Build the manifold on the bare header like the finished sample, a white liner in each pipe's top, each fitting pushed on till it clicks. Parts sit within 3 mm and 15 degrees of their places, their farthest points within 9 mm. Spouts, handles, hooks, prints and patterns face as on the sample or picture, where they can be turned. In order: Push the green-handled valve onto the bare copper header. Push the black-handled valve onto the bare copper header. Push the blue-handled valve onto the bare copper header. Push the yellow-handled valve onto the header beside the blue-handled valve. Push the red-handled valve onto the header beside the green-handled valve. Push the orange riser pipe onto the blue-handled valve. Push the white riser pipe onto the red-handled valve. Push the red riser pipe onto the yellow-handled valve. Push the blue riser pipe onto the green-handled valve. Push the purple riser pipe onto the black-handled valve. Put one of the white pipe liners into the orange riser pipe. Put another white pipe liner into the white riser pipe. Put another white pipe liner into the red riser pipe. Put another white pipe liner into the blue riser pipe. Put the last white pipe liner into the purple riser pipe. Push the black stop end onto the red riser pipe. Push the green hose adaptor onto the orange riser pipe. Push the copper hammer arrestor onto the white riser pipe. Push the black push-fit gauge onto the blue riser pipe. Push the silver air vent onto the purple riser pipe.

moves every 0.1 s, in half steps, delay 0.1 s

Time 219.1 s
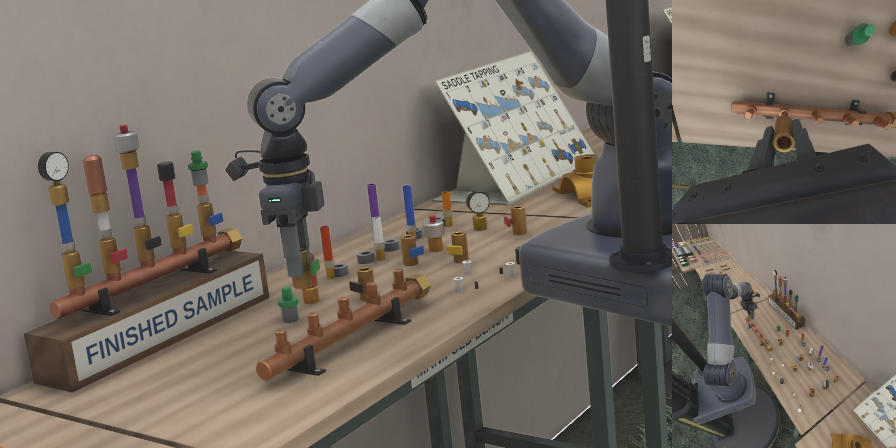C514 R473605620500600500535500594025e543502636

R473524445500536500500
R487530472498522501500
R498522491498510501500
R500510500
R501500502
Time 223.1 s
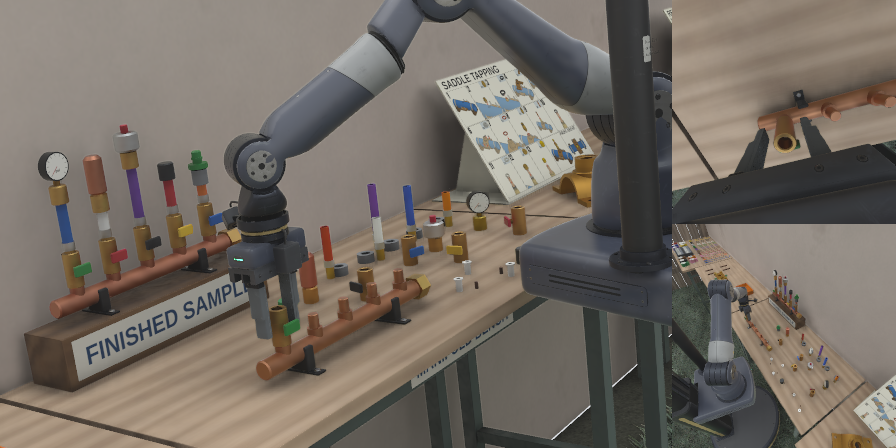C514 R466621608499600500562500579047e533515629

R506442511500506500500
R510436525500516500500
R522450552500530500500
R532474580500544500500
R539496598500556500500
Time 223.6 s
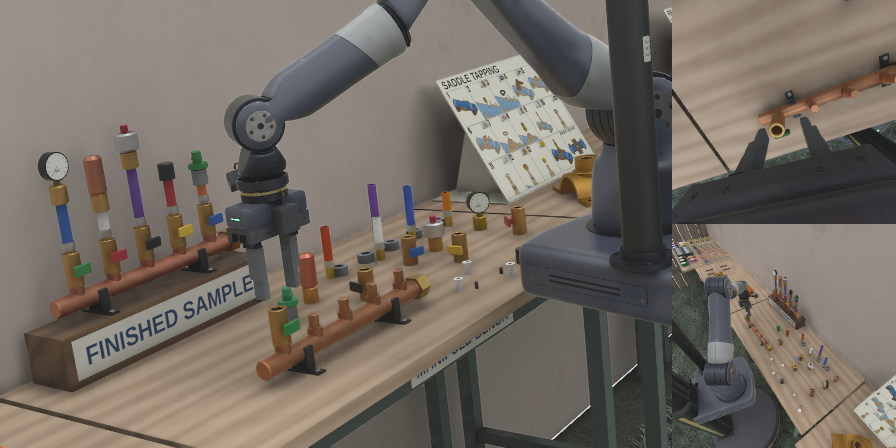C514 R468608614499600500571500571047e538506633

R540506599500564500500
R539510598500568500500
R540510599500574500500
R543512602500578500500
R541512601500578500500
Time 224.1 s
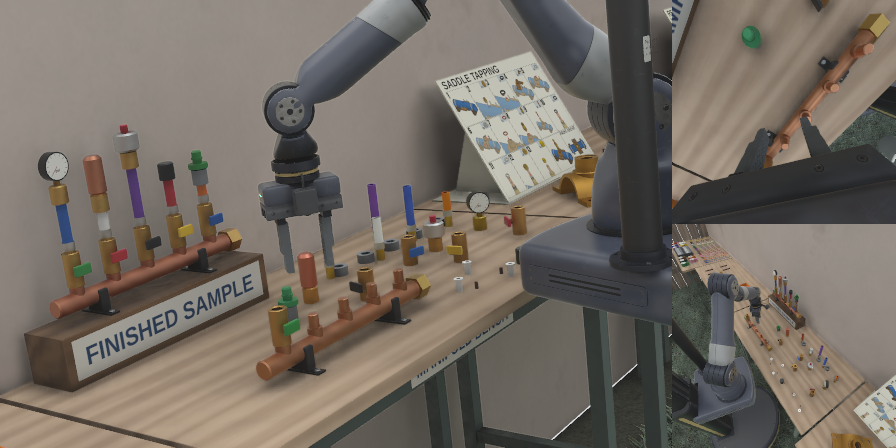C514 R479609641499600500599501516047e545498646

R540512599500578500500
R541512601502576499500
R540512602502572499500
R540514602500566500500
R538524590500556500500
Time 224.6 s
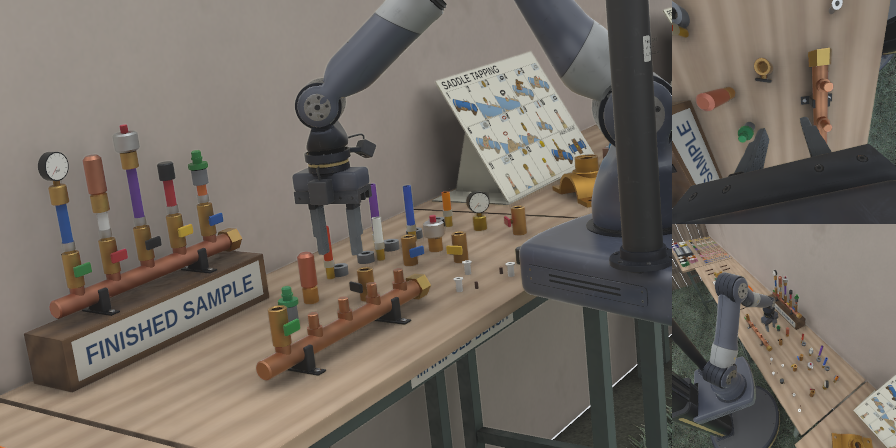C514 R489613668500600500585500447047e549495659

R532534577502544499500
R523536553502530499500
R513532528501520502500
R506520508
R504508502502502499500
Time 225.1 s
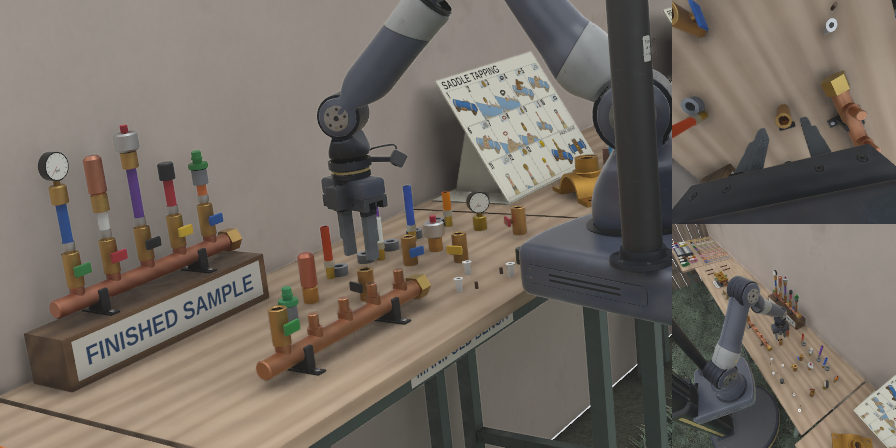C514 R497621686500600500559500419047e548498669

hold
hold
hold
R502508499500496503500
R503520497500494503500
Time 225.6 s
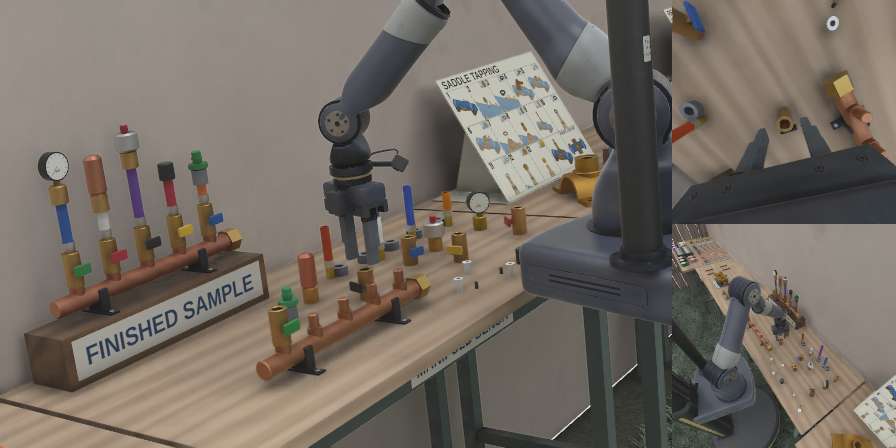C514 R497623686500600500558500419047e547499669

R504528499500496500500
R503530500500498500500
R501530502
R503528500
R502520499
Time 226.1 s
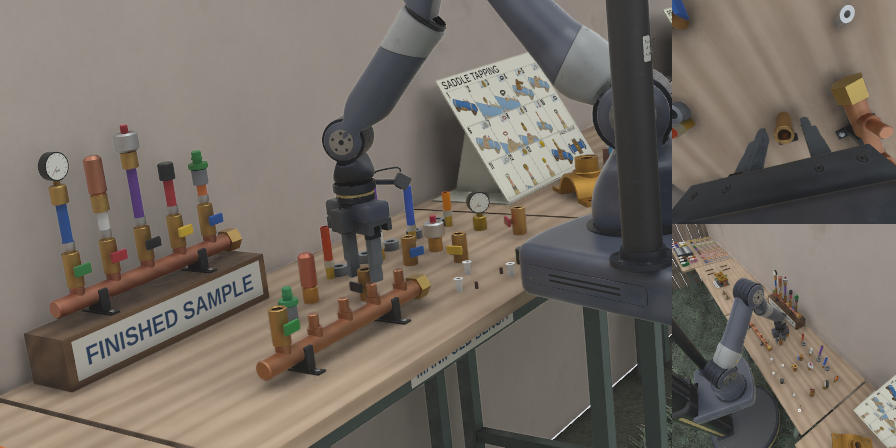C514 R497631686499600500560500420047e543502670

R502512499
R501504502
hold
hold
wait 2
R503500500500500500460
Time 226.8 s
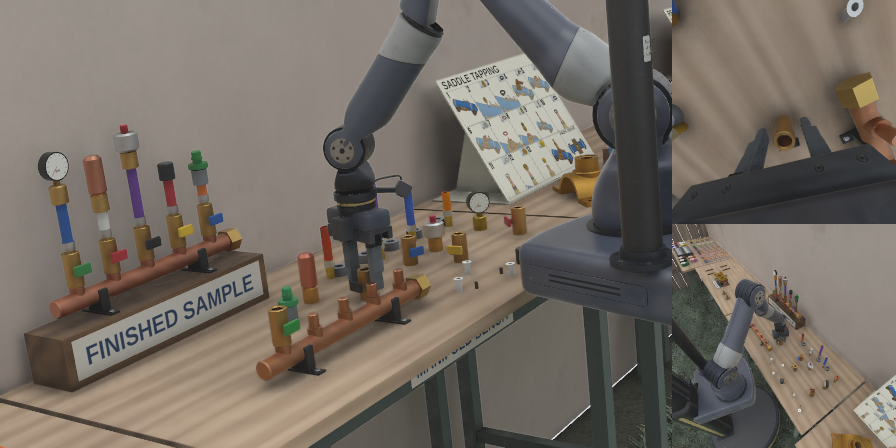C514 R497633686499600500560501420047e541504671

R503500500500500500460
R502498499500500500460
R502498499500500500463
hold
hold
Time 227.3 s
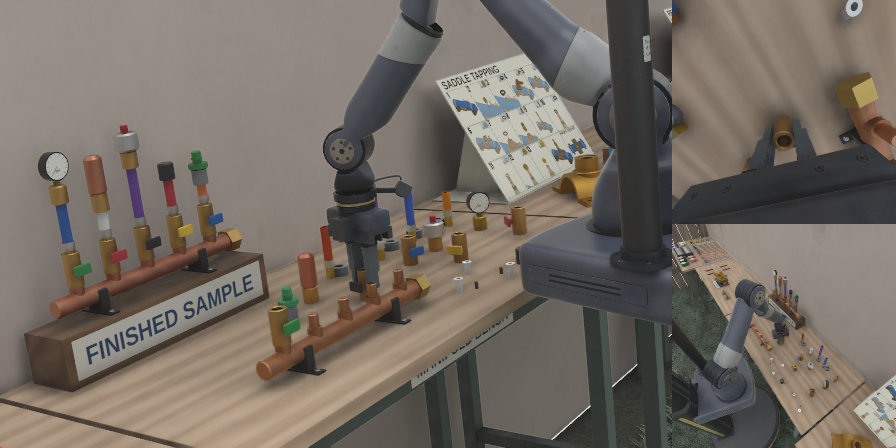C514 R497633686500600500560500420026e541504671

R503486500500496500500
R502464499500492500500
R499444483500476500500
R496430457500450500500
R492430437500430500500
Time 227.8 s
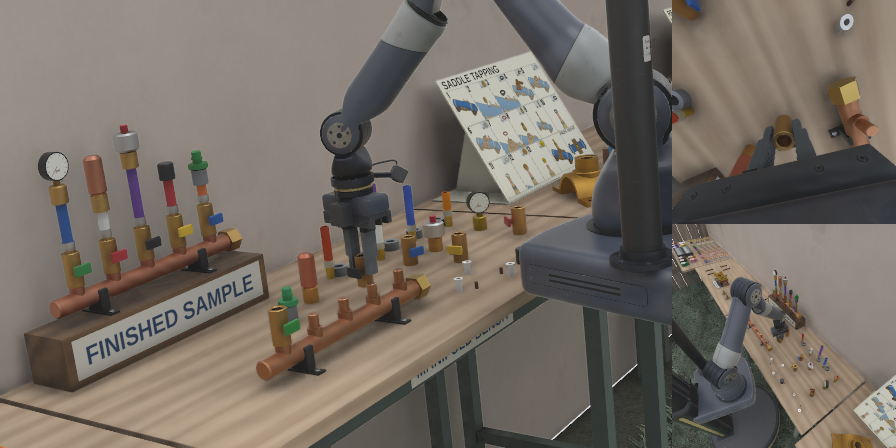C514 R496625683500600500571500429025e544501669

R490444428500422500500
R489460424500418500500
R489468424498418501500
R490472428497420500500
R490474428499420498500
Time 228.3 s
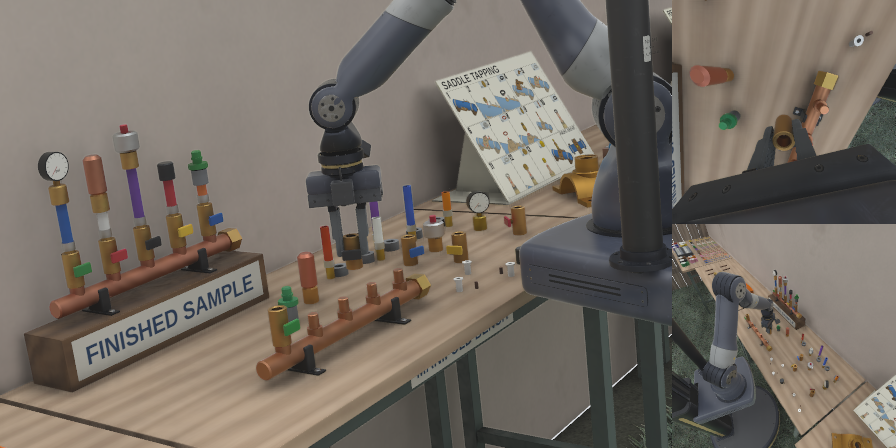C514 R493612663499600500600501497025e551494657

R489478424500418500500
R488478416500418500500
R488486416500426500500
R490502422500438500500
R493516444497456500500
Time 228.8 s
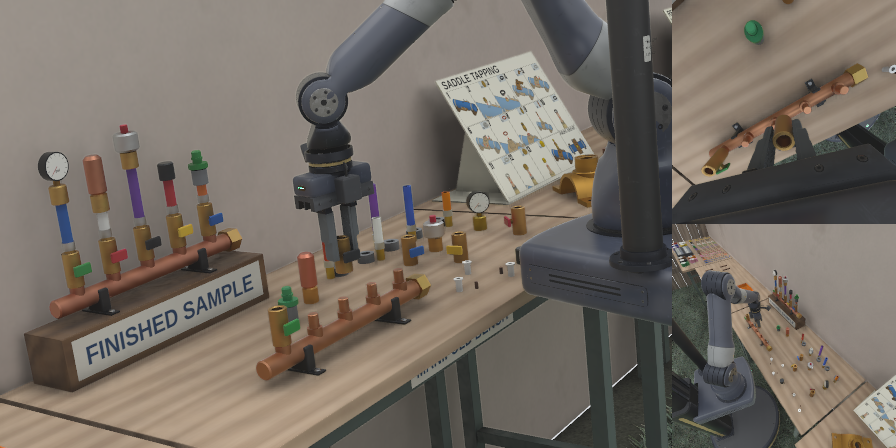C514 R489608641500600501576500565025e552493647

R497524471497474500500
R499520493498488501500
R502510499
hold
hold
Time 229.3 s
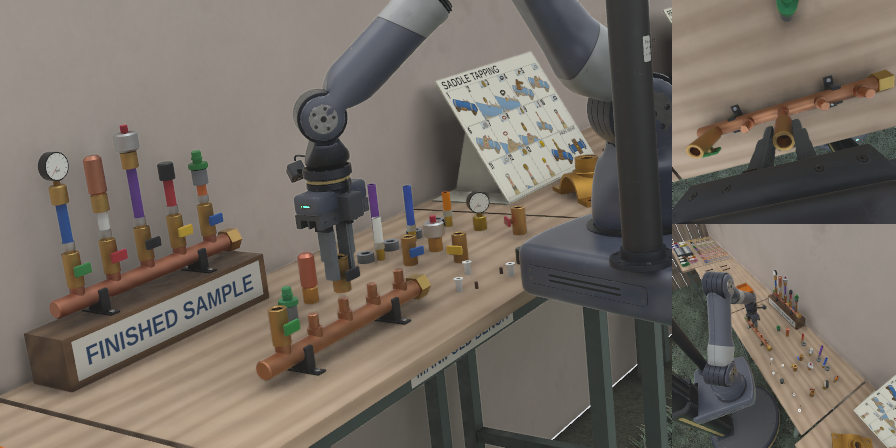C514 R488613635500600500563500578025e549496643

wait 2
R501506502
R498514501
R498516501500498500500
R501510502
R503510500
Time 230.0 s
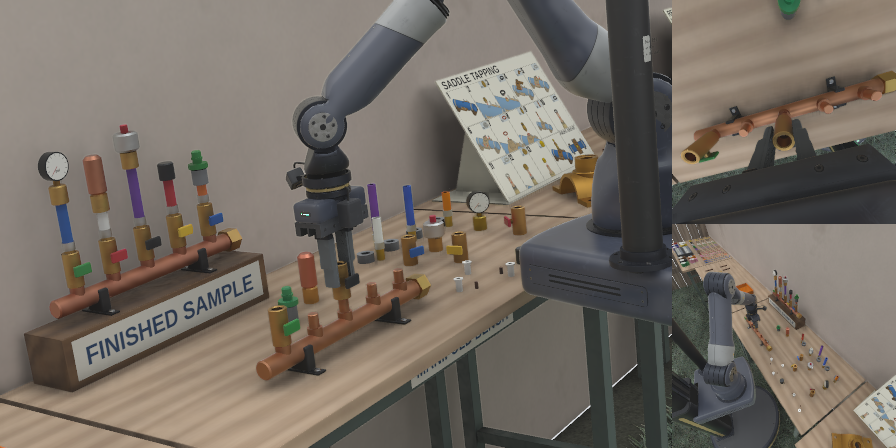C514 R488615635500600500562500578025e547497643

R503514500
R501516502
R501516502
R501518502
R501512502
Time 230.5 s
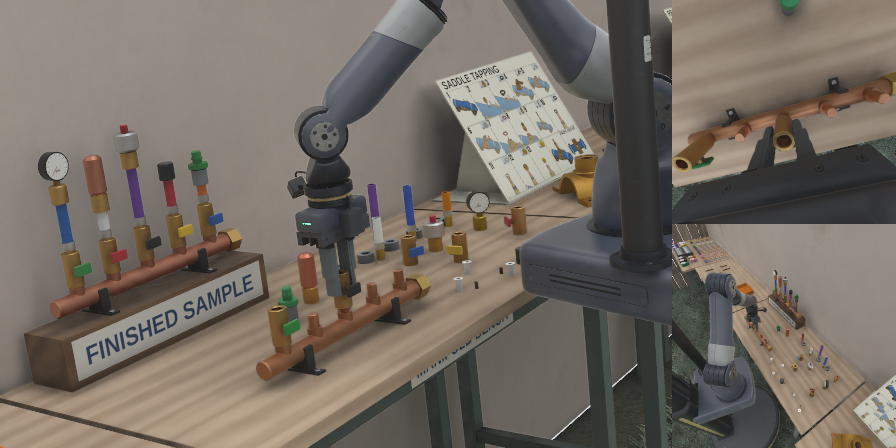C514 R488619635500600500562500578025e545498643

R501512502
R501516502
R501518502
R501520502
R501522502
R501524502
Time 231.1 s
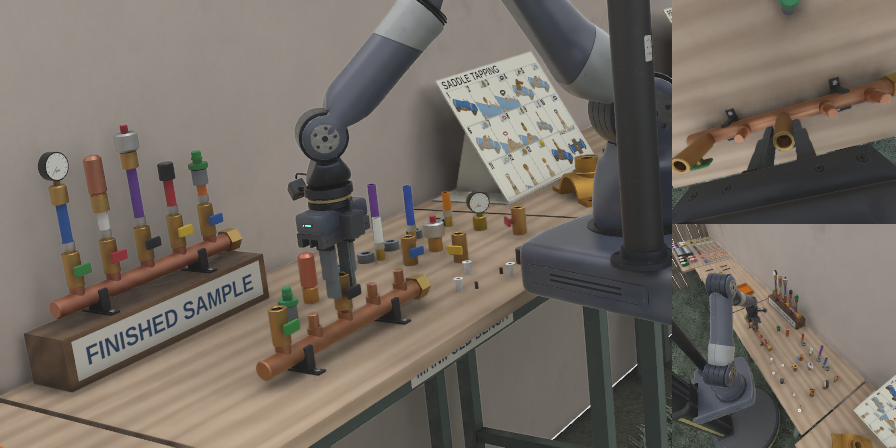C514 R488619635500600500562500578025e544499643

R501524502
R501522502
R501526502
R501528502
hold
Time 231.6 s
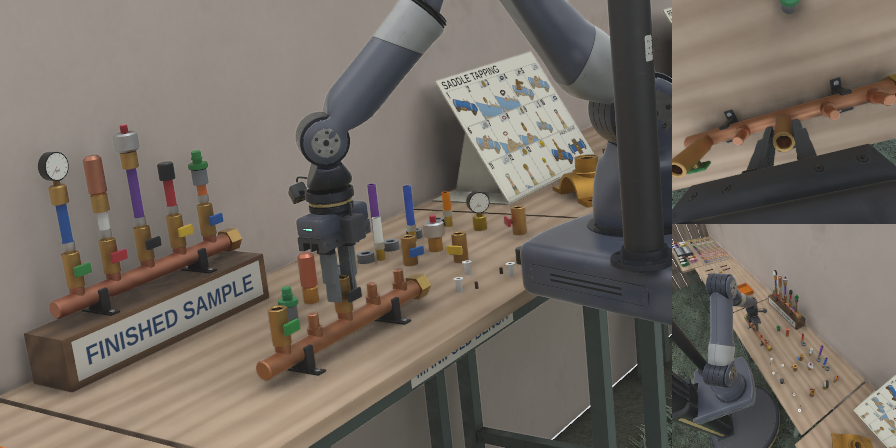C514 R488621635499600500562500578026e544500643

hold
hold
R503510500
R503500500
R503496500
hold
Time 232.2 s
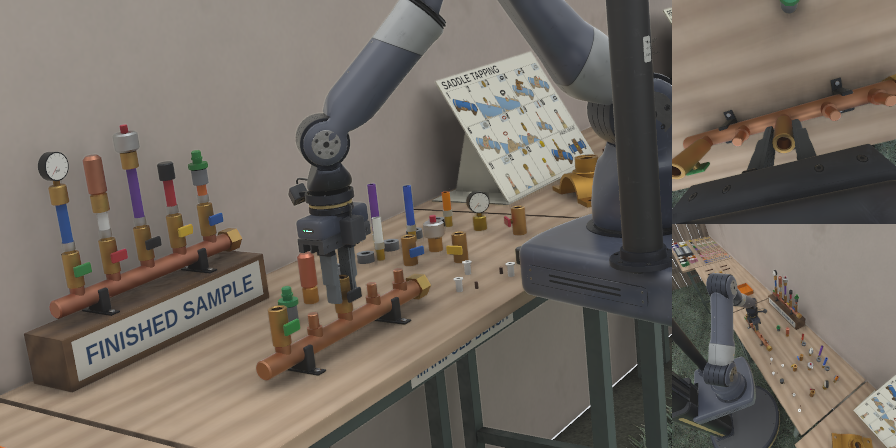C514 R488621635499600500562500578026e544500643

hold
R503496500502500499522
hold
hold
hold
R501500502
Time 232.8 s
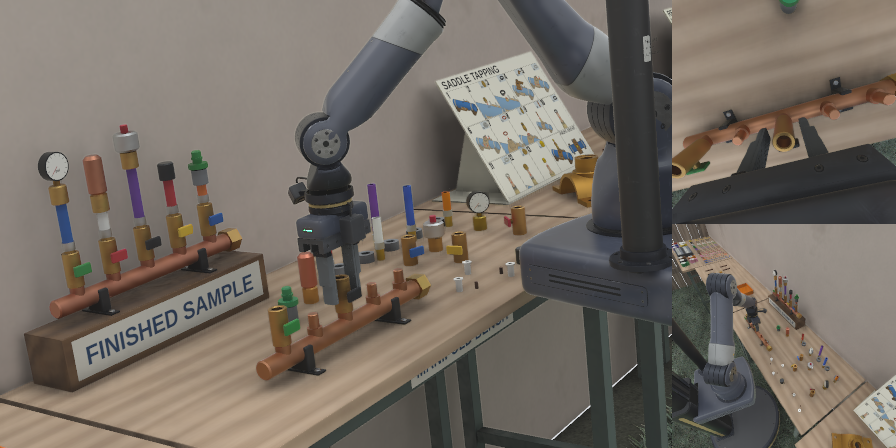C514 R488621635500600501562500578047e544500643

hold
R501486502
R501462502
R504444507498502501500
R509436524
R517446548500504500500
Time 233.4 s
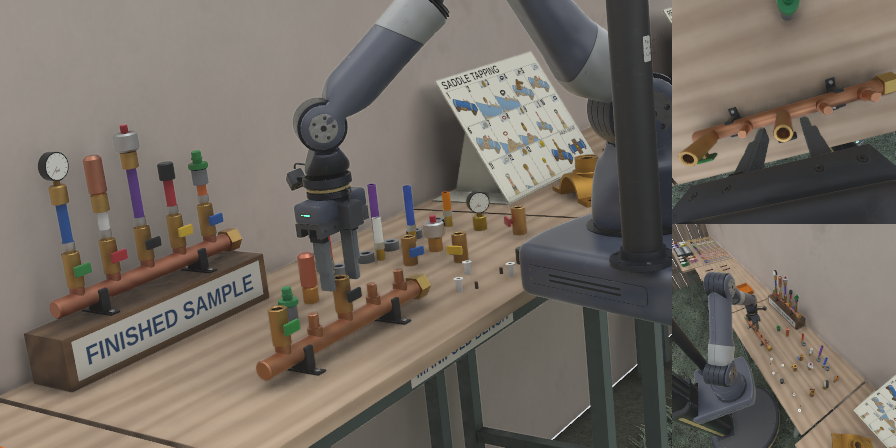C514 R488614636500600500563500578048e548496644

R526468579500506500500
R533490600499508498500
R534504604502508499500
R534510607502510499500
R534510604500510500500
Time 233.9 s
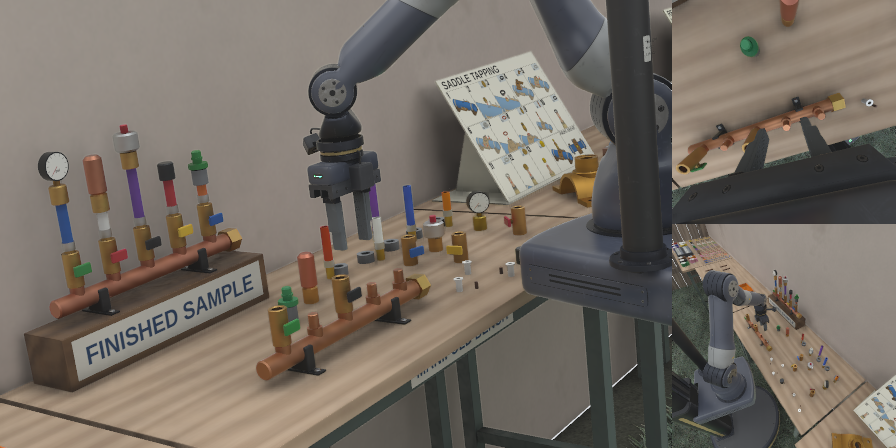C514 R495607657500600500567500574048e556490654

R535510609500512500500
R535510606503512500500
R535510606503510500500
R535510606500510500500
R535510609500512500500
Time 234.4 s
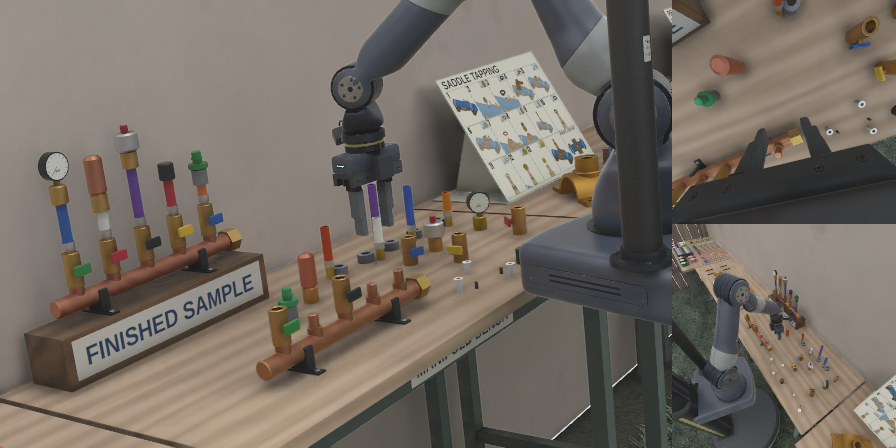C514 R504610686500600500574500567048e559490666

R534510604502512499500
R534510604502510499500
R534512604501508502500
R532520598501508502500
R527530584502506499500
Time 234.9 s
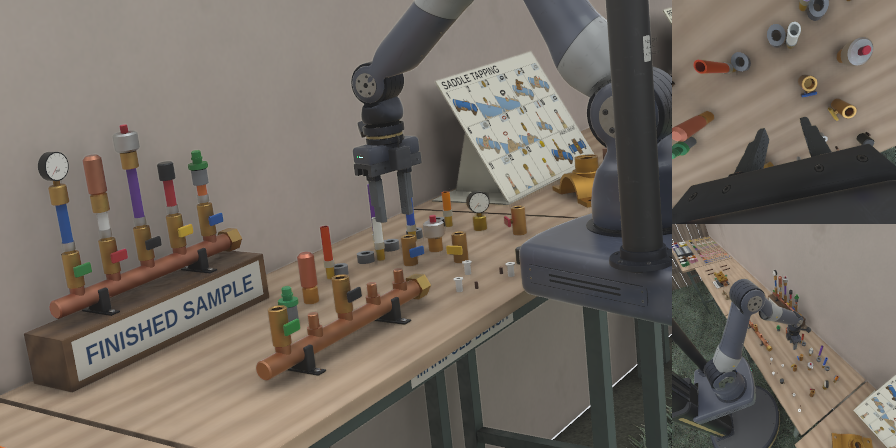C514 R513613715500600500581500559048e561494681

R520536559502504499500
R513534531
R505522512501502502500
R501510502
hold
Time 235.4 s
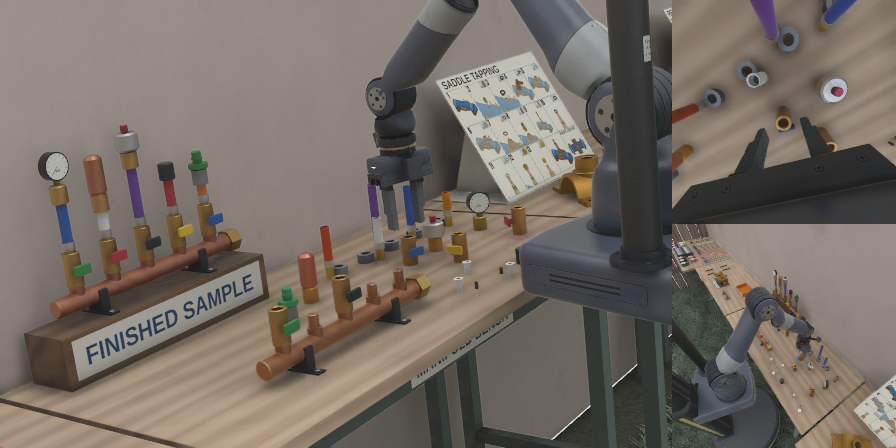C514 R518621729500600500583500556048e558500691

hold
hold
hold
R502512499500502500500
R502524496
R503530497
